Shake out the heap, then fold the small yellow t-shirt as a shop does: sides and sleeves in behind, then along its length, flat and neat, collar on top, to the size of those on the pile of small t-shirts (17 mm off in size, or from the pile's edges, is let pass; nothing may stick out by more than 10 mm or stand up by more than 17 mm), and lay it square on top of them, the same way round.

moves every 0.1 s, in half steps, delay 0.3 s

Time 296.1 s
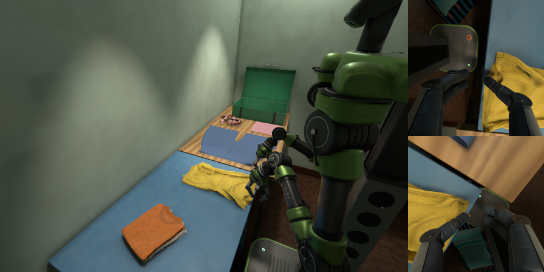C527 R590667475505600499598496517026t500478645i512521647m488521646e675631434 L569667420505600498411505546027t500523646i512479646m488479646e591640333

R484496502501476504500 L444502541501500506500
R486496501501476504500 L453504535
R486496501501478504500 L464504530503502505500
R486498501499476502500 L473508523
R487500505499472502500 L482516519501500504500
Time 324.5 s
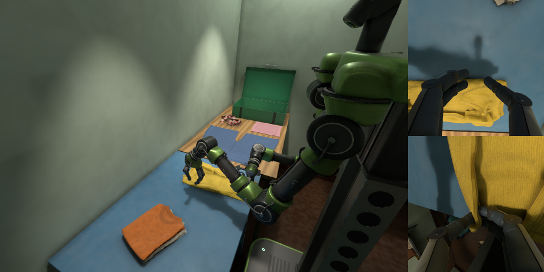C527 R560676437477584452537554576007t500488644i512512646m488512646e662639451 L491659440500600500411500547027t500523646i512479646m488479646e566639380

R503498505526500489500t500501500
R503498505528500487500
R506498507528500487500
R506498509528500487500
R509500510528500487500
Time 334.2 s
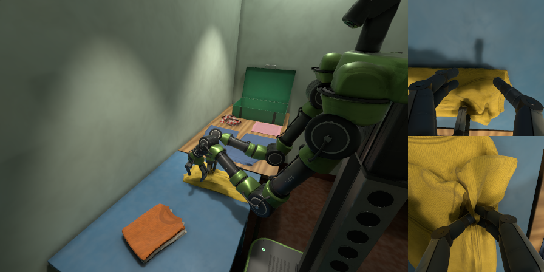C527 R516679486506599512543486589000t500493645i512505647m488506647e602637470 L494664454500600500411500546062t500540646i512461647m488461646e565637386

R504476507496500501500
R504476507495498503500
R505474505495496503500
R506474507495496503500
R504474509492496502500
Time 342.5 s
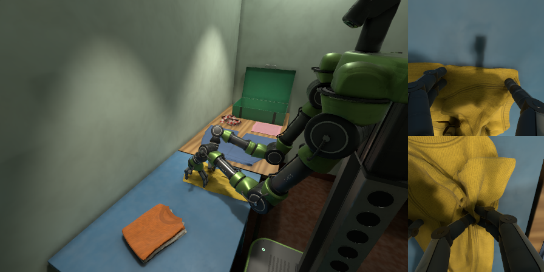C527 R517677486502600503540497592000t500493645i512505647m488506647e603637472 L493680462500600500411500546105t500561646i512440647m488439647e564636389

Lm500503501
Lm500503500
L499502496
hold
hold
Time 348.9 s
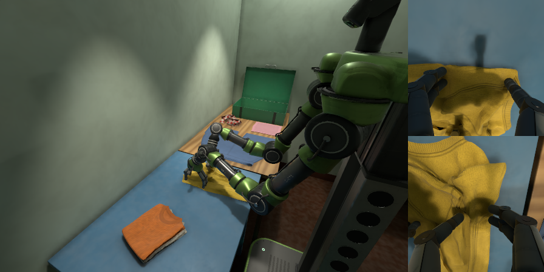C527 R516674490501600504540496592043t500470645i512530647m488529646e601636473 L492680461500600500411500546104t500561646i512440647m488440646e564636388

R500508500 Lt500489501i500509501m500510501
Lt500492500
Lt500496500i500503500
Lt500499499
Lt500501499i500500499m500504500
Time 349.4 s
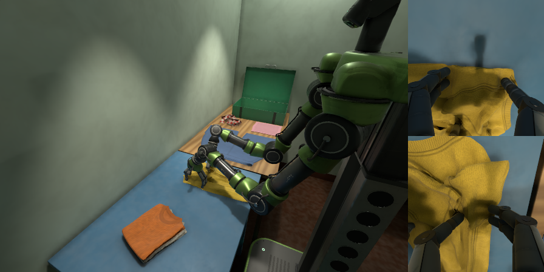C527 R516677490501600504540496592043t500470645i512530647m488529646e601636473 L492680460500600500411500546091t500554647i512447648m488445647e564636388

hold
L502498500
Li500501500m500504500
Lt500499500
L500500498m500503500
Li500502500m500503500
L502498500t500499500
Lt500498500m500503500
L502498500
Lt500498500i500502500m500503500
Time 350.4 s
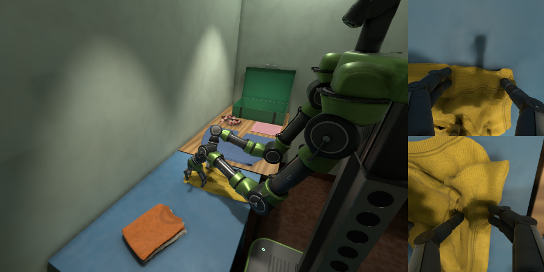C527 R516677490501600504540496592043t500470645i512530647m488529646e601636473 L492680460500600500411500546087t500553646i512450647m488449646e564636388

Rt500501500i500498500m500499500
Rt500505500i500495500m500496500 L500500498t500501500i500499500m500500501
R500500498498500500500 L500504498t500506500i500494500m500494501
Rt500505500i500495500m500496500 Lt500510500i500489500m500489500
Rt500504500i500495500m500496500 L500502498t500510500i500489500m500488500
R500500498500502500500t500504500i500495500m500496500 Lt500508500m500489500
Rt500504500i500495500m500496500 Lt500506499m500492499
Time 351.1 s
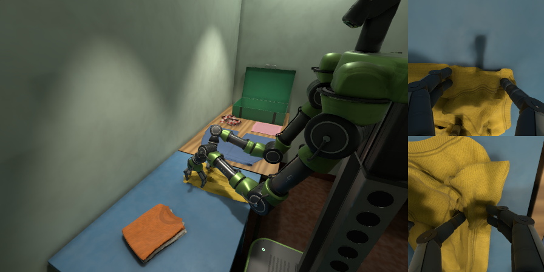C527 R516677490501600503540497592035t500474645i512525647m488526646e601636473 L492680461500600500411500546089t500554646i512448647m488449647e564636388

Rt500504500i500495500m500496500 L501502498m500495499
Rt500504500i500495500m500496500
Rt500504500i500495500m500496500 Lt500495501i500503500m500503501
Rt500504500i500495500m500496500 Lt500490502i500506501m500507502
R501498498t500504500i500495500m500496500 Lt500487502i500508501m500510502
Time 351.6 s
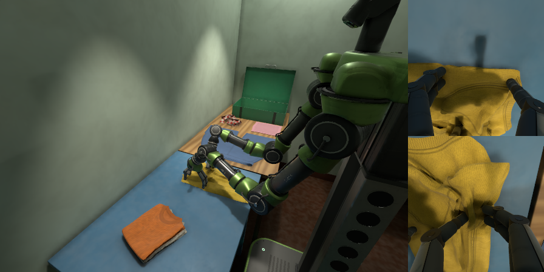C527 R515677490501600503540497591023t500480645i512518647m488521646e601636473 L492680460500600500411500546110t500565645i512439647m488436646e564636388

Rt500504500i500495500m500496500 Lt500491501i500506501m500508501
Rt500504500i500495500m500496500 Lt500497500i500502500m500505500
Rt500504500i500494500m500496500
Rt500504500i500494500m500496500 Li500500499
Rt500505500i500494499m500496500 Lt500501499m500502500
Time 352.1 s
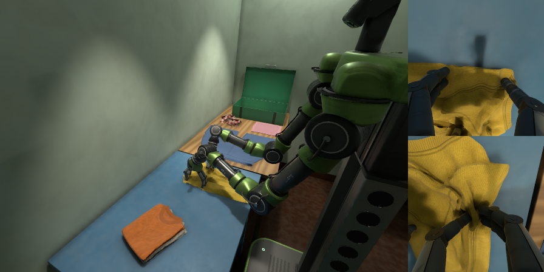C527 R515677489501600503540497591011t500486645i512512647m488515646e601636473 L492680460500600500411500546094t500554647i512445648m488442647e564636388

Rt500505500i500494499m500496500
Rt500505500i500494499m500496500
Rt500506499m500495500 Lm500503500
R501500498t500502499i500494499m500495500
Ri500497499m500494500
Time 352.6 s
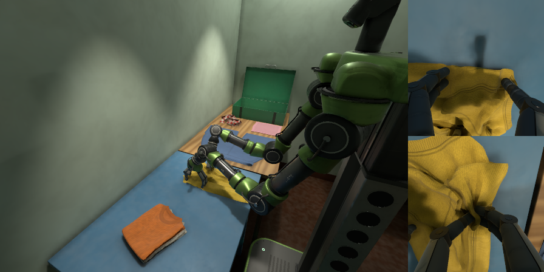C527 R515677489501600503540497591000t500491646i512506647m488510647e601636473 L492680460500600500411500546094t500555646i512445647m488442647e564636388

Rm500494499
Rt500504499i500495498
Rt500515493i500487494m500490495
Rt500524486i500479489m500483490
Rt500530481i500475485m500478487
Rt500528482i500475486
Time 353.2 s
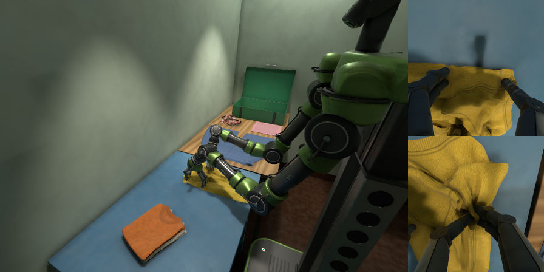C527 R515677489501600503540497591000t500490646i512505648m488505647e601636473 L492680460500600500411500546094t500555645i512445647m488443646e564636388

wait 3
R500498500
R500494502
R502490501
R503488503
R503486503
R503486503
R503484503
R503486503
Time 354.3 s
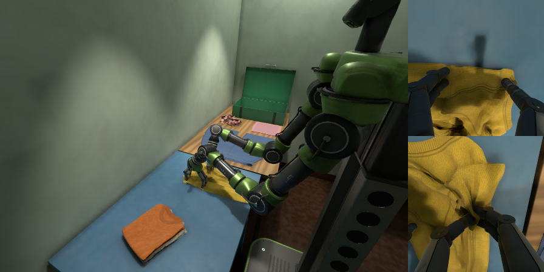C527 R515676490501600503540497591000t500492645i512504647m488504646e601636473 L492680460500600500411500546094t500555645i512445647m488443646e564636388

R503486503
R504486501500498498500
R504484501
R502484501
R503484503
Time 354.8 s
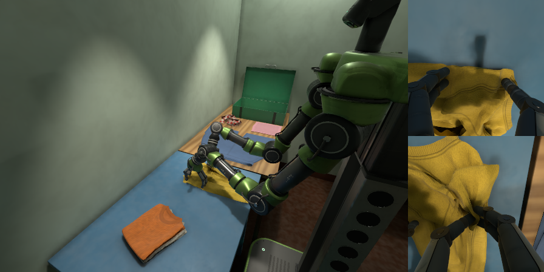C527 R516673491501600503540497591000t500492645i512504647m488504646e601636474 L492680460500600500411500546094t500555645i512445647m488443646e564636388

R503484503t500527483
R505482503
R504482501
R502484501
R502488501
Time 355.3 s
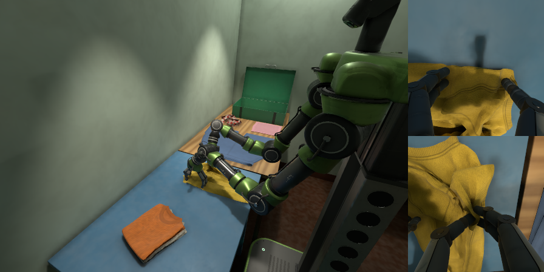C527 R516670492502600503540497592000t500492645i512504647m488504646e600636475 L492680460500600500411500546094t500555645i512445647m488443646e564636388

hold
hold
hold
hold
R501498498501500506500
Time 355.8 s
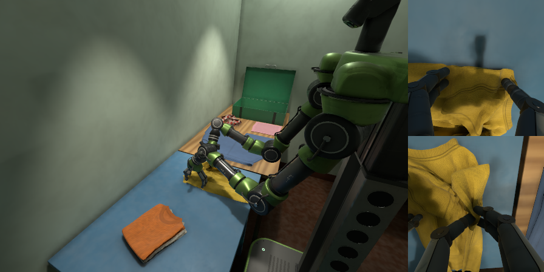C527 R517667492502600503539497592000t500492645i512504647m488504646e599635475 L492680460500600500411500546094t500555645i512445647m488443646e564636388

R501496496501500512500
R503494495501500518500
R503494495501498518500
R503494495501498518500
R503494495501498518500
R501494496499498519500
R503496495499498519500
